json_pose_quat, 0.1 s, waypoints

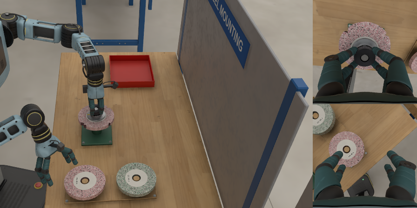R 511 -328 156, 39 -17 -90, -40 -91 0, 98, tips 19 -57 131, 19 57 131, -19 58 131, -19 -57 131. L 528 25 145, 0 0 -100, 42 -91 0, 29, tips 19 22 131, 19 -23 131, -19 -23 130, -19 22 131. Base. Camera 917 -1114 1199, -9 76 -65, 98 19 8
{"right": {"position": [0.511, -0.328, 0.156], "rotation": [0.044, 0.955, -0.202, 0.214], "gripper": 0.098, "thumb": [0.019, -0.057, 0.131], "index": [0.019, 0.057, 0.131], "middle": [-0.019, 0.058, 0.131], "ring": [-0.019, -0.057, 0.131]}, "left": {"position": [0.528, 0.025, 0.145], "rotation": [0.002, 0.977, 0.213, -0.001], "gripper": 0.029, "thumb": [0.019, 0.022, 0.131], "index": [0.019, -0.023, 0.131], "middle": [-0.019, -0.023, 0.130], "ring": [-0.019, 0.022, 0.131]}, "base": [0.000, 0.000, 0.000]}

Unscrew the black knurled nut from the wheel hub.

{"right": {"position": [0.510, -0.328, 0.156], "rotation": [0.043, 0.955, -0.202, 0.214], "middle": [-0.019, 0.057, 0.131]}, "left": {"position": [0.527, 0.027, 0.145], "rotation": [0.001, 0.866, 0.500, 0.000], "gripper": 0.015, "thumb": [0.018, 0.008, 0.126], "index": [0.019, -0.002, 0.123], "middle": [-0.019, -0.004, 0.124], "ring": [-0.019, 0.001, 0.123]}}
